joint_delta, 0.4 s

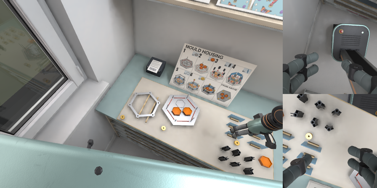R joints -20 66 117 60 -83 -74, 346 -422 208, 0 0 -100, -15 99 0, 61, tips 0 -39 145, 12 38 146, -12 38 146. L joints -55 1 136 1 -81 91, 130 242 106, 0 0 -100, 0 -100 0, 38, tips 0 28 146, 12 -27 147, -12 -27 147. Torso joints 930. Base. Camera 117 13 826, 51 8 -86, 15 -99 0

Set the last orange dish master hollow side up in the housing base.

R414551450519621461501t500499500i500500500m500500500 L499500500501500500500t500500500i500500500m500500500 B500500500
